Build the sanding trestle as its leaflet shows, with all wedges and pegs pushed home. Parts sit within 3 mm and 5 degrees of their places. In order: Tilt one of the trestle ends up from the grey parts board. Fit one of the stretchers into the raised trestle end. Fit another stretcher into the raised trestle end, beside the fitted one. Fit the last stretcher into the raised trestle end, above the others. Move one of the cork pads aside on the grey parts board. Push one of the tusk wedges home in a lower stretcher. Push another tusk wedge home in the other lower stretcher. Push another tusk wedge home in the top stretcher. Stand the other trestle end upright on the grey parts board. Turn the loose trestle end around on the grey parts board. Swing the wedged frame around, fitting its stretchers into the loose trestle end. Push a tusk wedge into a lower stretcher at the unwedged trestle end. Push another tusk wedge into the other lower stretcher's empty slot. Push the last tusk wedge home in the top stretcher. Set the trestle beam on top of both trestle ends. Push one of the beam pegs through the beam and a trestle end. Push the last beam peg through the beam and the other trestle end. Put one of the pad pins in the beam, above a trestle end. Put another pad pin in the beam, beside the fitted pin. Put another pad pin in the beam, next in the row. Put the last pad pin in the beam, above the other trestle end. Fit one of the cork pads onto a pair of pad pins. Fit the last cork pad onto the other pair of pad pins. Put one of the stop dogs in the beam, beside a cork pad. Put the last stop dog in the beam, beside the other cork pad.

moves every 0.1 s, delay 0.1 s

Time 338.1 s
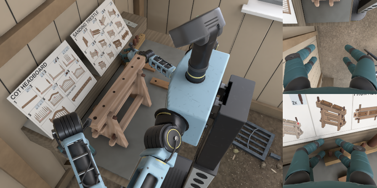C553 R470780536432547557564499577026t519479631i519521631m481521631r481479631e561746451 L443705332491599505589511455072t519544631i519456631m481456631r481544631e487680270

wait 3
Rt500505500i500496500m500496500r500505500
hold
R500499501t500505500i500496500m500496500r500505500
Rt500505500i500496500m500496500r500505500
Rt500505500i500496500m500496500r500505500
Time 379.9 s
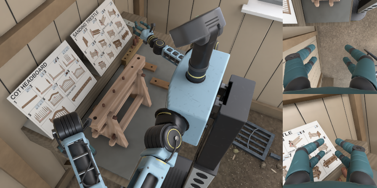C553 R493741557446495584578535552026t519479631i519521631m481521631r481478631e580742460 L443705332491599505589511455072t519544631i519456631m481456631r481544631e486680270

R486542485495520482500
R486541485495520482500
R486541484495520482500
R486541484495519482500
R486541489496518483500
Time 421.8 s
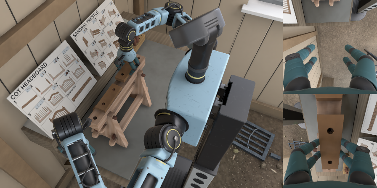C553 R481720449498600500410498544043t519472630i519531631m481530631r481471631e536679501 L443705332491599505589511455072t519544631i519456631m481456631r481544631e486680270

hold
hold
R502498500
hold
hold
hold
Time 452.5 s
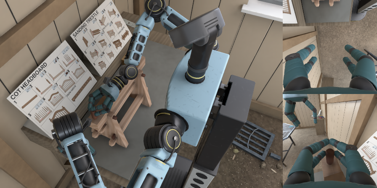C553 R449712383435521427425498566000t519492630i519505631m481518631r481482631e515661482 L443705332491599505589511455072t519544631i519456631m481456631r481544631e486680270

hold
hold
hold
Ri500496498
hold
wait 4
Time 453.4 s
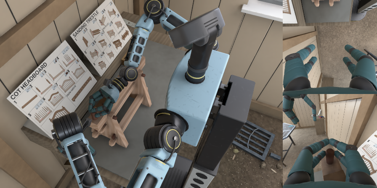C553 R448714383435522427425498566000t519492630i519505630m481518631r481482631e514662482 L443705331491599505589511455072t519544631i519456631m481456631r481544631e487680270

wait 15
Ri500497499
hold
hold
hold
hold
hold
hold
Ri500496498
hold
hold
hold
hold
hold
Rt500499500i500500499m500497499r500503499
Rt500492501i500509501m500501500r500499500
Rt500485501i500517501m500506500r500494500
Rt500485501i500519501m500507500r500493500
Rt500490500i500513500m500506500r500494500
Rm500503500
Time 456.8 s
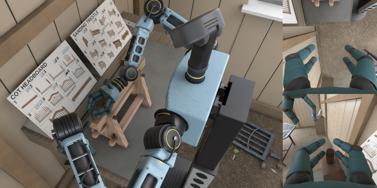C553 R448714383435522427425498566024t519479631i519519631m481523631r481478631e514662482 L443705332491599505589511455072t519544631i519456631m481456631r481544631e486680270

hold
hold
R508491510500501500500
R517477525500502500500
R517471543499505500500
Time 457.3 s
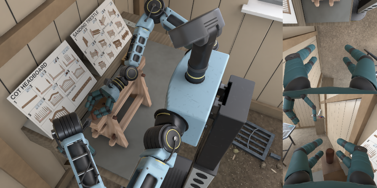C553 R449713384435522427425498566034t519475631i519525631m481525631r481474631e515662482 L443705331491599506589511455072t519544631i519456631m481456631r481544631e487680270

R509476558498510501500
R498487567497514501500
R488496572497517501500e539505528
R483501574497518501500
R481503575497519501500
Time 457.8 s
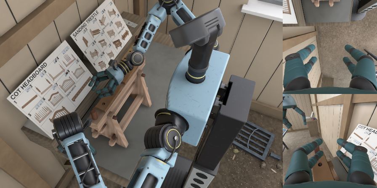C553 R449706410423519439438500578035t519475631i519525631m481525631r481474631e533659496 L443705332491599506589511455072t519544631i519456631m481456631r481544631e487680270

R481503575497519502500
R482504575497520502500
R482504575497520501500
R482504575497520501500
R481504575497520501500e517507507
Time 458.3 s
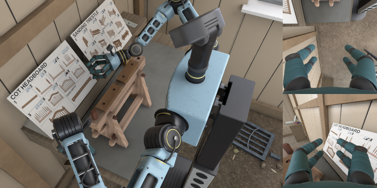C553 R441707436411516458457502590035t519475631i519525631m481525631r481474631e543664502 L443705332491599506589511455072t519544631i519456631m481456631r481544631e487680270

R481504574497520501500e516511507
R485505575497520501500e517513507
R491508575497520500500
R500512575498519499500
R509516573498519497500
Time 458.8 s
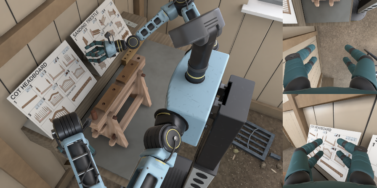C553 R435710466403514481482506598035t519475631i519525631m481525631r481474631e550668505 L443705332491599506589511455072t519544631i519456631m481456631r481544631e487680270

R519520570499518495500e530513506
R527524566499517494500
R534527562499515493500
R539529560499515493500
R541530559499514492500e539514500
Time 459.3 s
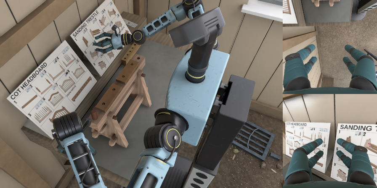C553 R444719495402521505507508599035t519475631i519525631m481525631r481474631e565674507 L443705332491599505589511455072t519544631i519456631m481456631r481544631e487680270

R541530558499514492500e538515499
R541530558499514492500
R541529557499514492500
R542530558499514492500
R542530557499514492500
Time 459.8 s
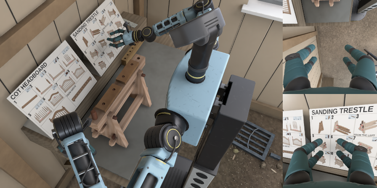C553 R458730516407531520524508597035t519475631i519525631m481525631r481474631e577679507 L443705332491599505589511455072t519544631i519456631m481456631r481544631e486680270

R542530558499514492500
R541530557499513492500
R541530558499514492500
R541530558499514492500
R541530557499514492500
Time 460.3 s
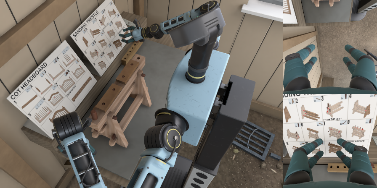C553 R476743541417541537543506590035t519475631i519525631m481525631r481474631e585681505 L443705332491599505589511455072t519544631i519456631m481456631r481544631e486680270

R541530557499514492500
R542530558499514492500
R541530558499514492500
R535533555499513492500
R526536551500511493500
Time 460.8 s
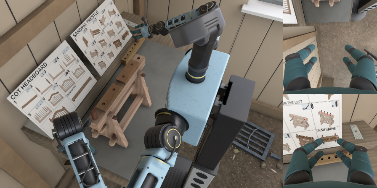C553 R490754562428549549557503582035t519475631i519525631m481525631r481474631e585682505 L443705332491599505589511455072t519544631i519456631m481456631r481544631e486680270

R515532539500508495500
R508522523
hold
hold
R501501500
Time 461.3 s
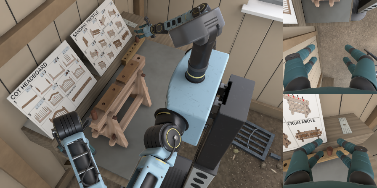C553 R495764574435553554564500577035t519475631i519525631m481525631r481474631e577686506 L443705332491599505589511455072t519544631i519456631m481456631r481544631e486680270

hold
hold
R499501500
R495510504500501500500
R489520507500501501500
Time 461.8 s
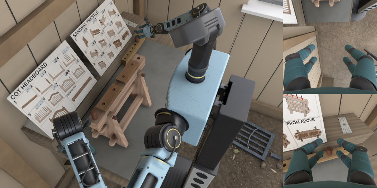C553 R495765575435553555564500577035t519475631i519525631m481525631r481474631e576686506 L443705332491599505589511455072t519544631i519456631m481456631r481544631e486680270

R486527510
R486529510
R490522508
R495514504
R499506502
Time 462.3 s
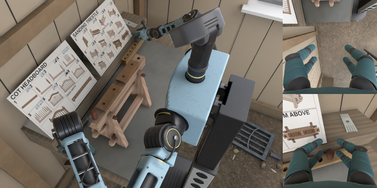C553 R490774578435553555565500576035t519475631i519525631m481525631r481474631e567695505 L443705332491599505589511455072t519544631i519456631m481456631r481544631e486680270

hold
hold
hold
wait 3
R500499498
R500499497
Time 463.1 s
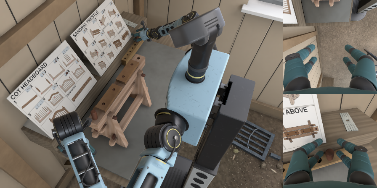C553 R490774579435553555565500576035t519475631i519525631m481525631r481474631e566696505 L443705332491599505589511455072t519544631i519456631m481456631r481544631e486680270

hold
hold
hold
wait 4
R501499500t500505500i500495500m500495500r500505500
R501498501
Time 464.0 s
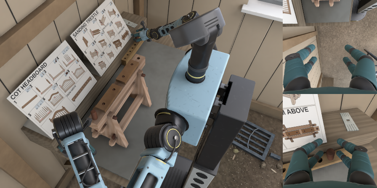C553 R489774578435553555565500576034t519475631i519525631m481525631r481474631e566696505 L443705332491599505589511455072t519544631i519456631m481456631r481544631e486680270

Rt500505500i500495500m500495500r500505500
Rt500505500i500495500m500495500r500505500
Rt500505500i500495500m500495500r500505500
R501499499t500505500i500495500m500495500r500505500
Rt500505500i500495500m500500499r500501500
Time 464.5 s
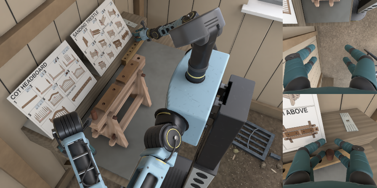C553 R490774579435553555565500576018t519483631i519517631m481519631r481481631e566696505 L443705332491599505589511455072t519544631i519456631m481456631r481544631e486680270

Rt500505500i500495500m500500499
Rt500505500i500495500
Rt500505500i500495500r500500499
Rt500505500i500495500m500501500
Rt500505500i500495500
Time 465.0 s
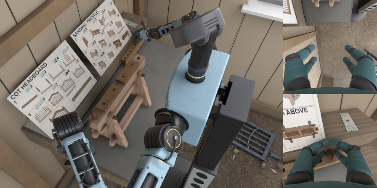C553 R490774578435553555565500576003t519491631i519510631m481519631r481481631e566696505 L443705332491599505589511455072t519544631i519456631m481456631r481544631e486680270

Rt500504500i500495500
Rt500504499i500495498m500494499r500506499
Rt500513493i500480489m500478492r500522492
Rt500509495i500487493m500485495r500514495
Rt500503499i500496498m500495499r500504499
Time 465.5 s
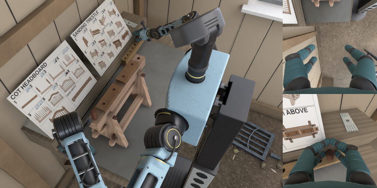C553 R490774578435553555565500576000t519495631i519506631m481518631r481483631e566696505 L443705332491599505589511455072t519544631i519456631m481456631r481544631e486680270

Rt500502499r500504499
Rt500502499i500496498
Ri500496498
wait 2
R500485499t500502499
R500471499
R501459498
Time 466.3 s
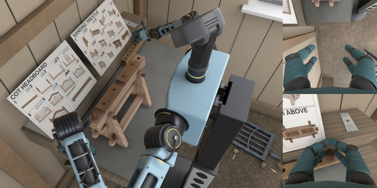C553 R489774578435553555565500576000t519495631i519507631m481519631r481482631e566696505 L443705332491599505589511455072t519544631i519456631m481456631r481544631e486680270

R501455495499498500500
R502453487499494499500t500502499
R503453479498489499500
R503458475498488499500i500497499
R502467475498488500500
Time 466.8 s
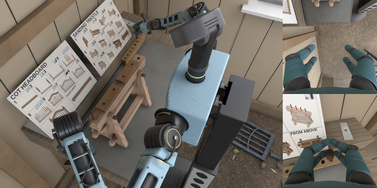C553 R490757576434554552562500579000t519494631i519507631m481518631r481482631e574683507 L443705332491599505589511455072t519544631i519456631m481456631r481544631e486680270

R501475477498489500500
R502481479499490500500
R502482481499491500500e524506494 Le500499500
R503482482499492499500
R504479477499490499500
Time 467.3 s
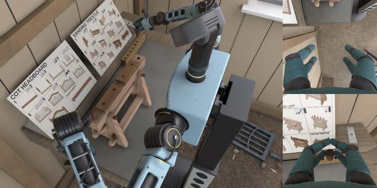C553 R490747567426555540548501588000t519494631i519507631m481518631r481482631e585680505 L443705332491599505589511455072t519544631i519456631m481456631r481544631e487680270

R505469468499485499500e534514488
R504460456499480499500e535510486
R505455448500476500500i500497498e534506484
R505454443500474500500
R504456441500473500500
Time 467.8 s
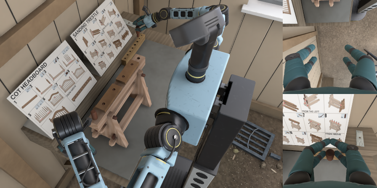C553 R491735553421556522528502596000t519494631i519507631m481518631r481482631e598684499 L443705332491599505589511455072t519544631i519456631m481456631r481544631e487680270

R503459439500472501500
R503462438500472501500
R502464437500472501500
R502464436500472501500
R502465435500472501500
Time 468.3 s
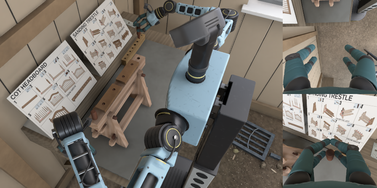C553 R492720529418556494494501600000t519494631i519508630m481518631r481482631e605686495 L443705332491599505589511455072t519544631i519456631m481456631r481544631e486680270

R502466435499472502500e502504498
R501468435499472502500i500496499e498504501
R500470435499472502500
R500472434499472502500
R500473433499472502500
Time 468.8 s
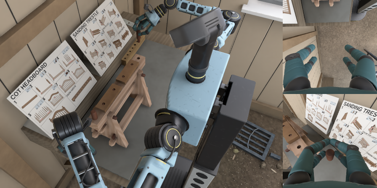C553 R493709507423555469463501593000t519494631i519508630m481518631r481482631e605687494 L443705332491599505589511455072t519544631i519456631m481456631r481544631e486680270

R499474433499473502500
R499475433498473502500
R499482440498475501500
R500497454498481501500
R501508470499487501500
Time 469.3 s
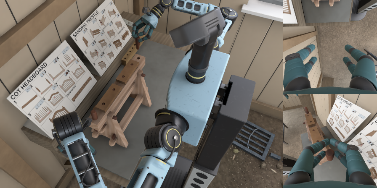C553 R492699480439554442431500573000t519494631i519507631m481518631r481482631e600684498 L443705332491599505589511455072t519544631i519456631m481456631r481544631e486680270

R501510484
R501507492
hold
hold
R501500499
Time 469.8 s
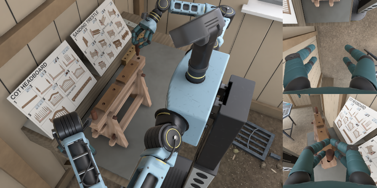C553 R492702474443553437426500567000t519494631i519507631m481518631r481482631e599683499 L443705332491599505589511455072t519544631i519456631m481456631r481544631e486680270

hold
hold
hold
hold
hold
R502500500
Rt500501499
hold
hold
Rt500502499
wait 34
Rt500503499
hold
hold
hold
Rt500502499
hold
hold
hold
hold
hold
hold
hold
hold
hold
hold
hold
hold
hold
hold
hold
hold
hold
hold
hold
hold
hold
hold
hold
hold
hold
hold
Ri500497498
hold
hold
Ri500497499
hold
hold
hold
hold
hold
hold
R502502498
R503505497501500500500
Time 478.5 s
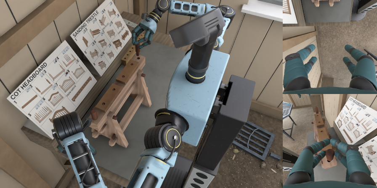C553 R493702474443553437426500567000t519494630i519507630m481518631r481482631e599683499 L443705332491599505589511455072t519544631i519456631m481456631r481544631e486680270

R503508496
R503509497
R502509497501500500500
R502510498
R502512499
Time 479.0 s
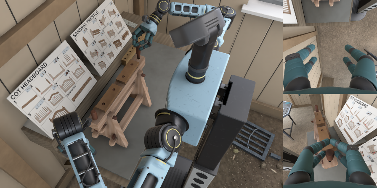C553 R493705473443553437426500567000t519494630i519507630m481518631r481482631e600684498 L443705332491599505589511455072t519544631i519456631m481456631r481544631e486680270

R502513499
R501515500e501505499
R501516500
R501516500
R501514499
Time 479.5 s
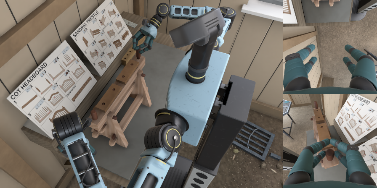C553 R493710473443554437426500567000t519494630i519507630m481518631r481482631e600685498 L443705332491599505589511455072t519544631i519456631m481456631r481544631e486680270

R501510499
hold
hold
hold
hold
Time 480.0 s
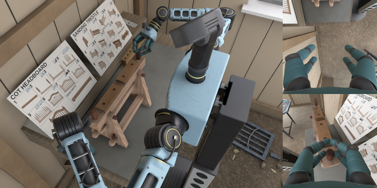C553 R493714473443554437426500567000t519494630i519507630m481518631r481482631e601685498 L443705332491599505589511455072t519544631i519456631m481456631r481544631e486680270

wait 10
Ri500496499
hold
hold
hold
hold
hold
Rt500501500i500498499m500496499r500504499
Rt500489502i500510501m500505500r500495500
Rt500472502i500527502m500517501r500482501
Rt500465500i500535500m500524500r500476500
Rt500474499
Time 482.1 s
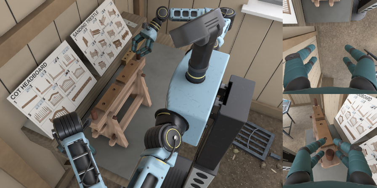C553 R493714473443554437426500567043t519469633i519528633m481531632r481469632e600685498 L443705332491599505589511455072t519544631i519456631m481456631r481544631e486680270

Rr500488499
hold
Ri500502500
R503495502
R510481510
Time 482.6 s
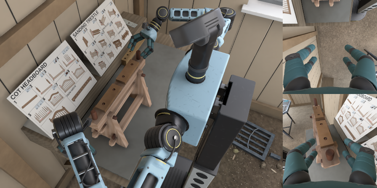C553 R494714473443554437426500567070t519457631i519543631m481543631r481457631e601685498 L443705332491599505589511455072t519544631i519456631m481456631r481544631e486680270

R519468519
R528462528
R534463535
R537468540
R539472543e509508492
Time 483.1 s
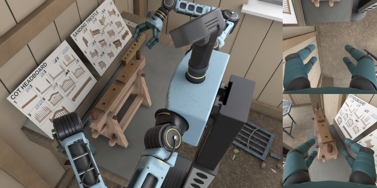C553 R503701484443554438426499567071t519456631i519543631m481543631r481457631e605687494 L443705332491599505589511455072t519544631i519456631m481456631r481544631e486680270

R540475544e508507493
R538478540e504505496
R528485527
hold
hold
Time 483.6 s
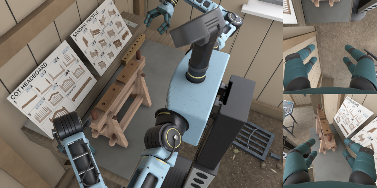C553 R515694497443553438426499567071t519456631i519543631m481543631r481457631e607689492 L443705332491599505589511455072t519544631i519456631m481456631r481544631e486680270

hold
R501499500
hold
hold
hold
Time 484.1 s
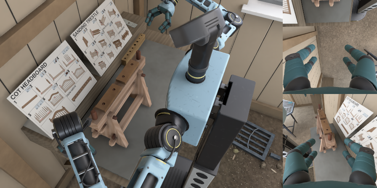C553 R516694498443554437426500567071t519456631i519543631m481543631r481457631e607689493 L443705332491599505589511455072t519544631i519456631m481456631r481544631e486680270

hold
hold
hold
hold
hold
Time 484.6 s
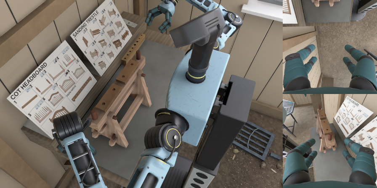C553 R516694498443554437426500567071t519456631i519543631m481543631r481457631e607689493 L443705332491599505589511455072t519544631i519456631m481456631r481544631e486680270

done
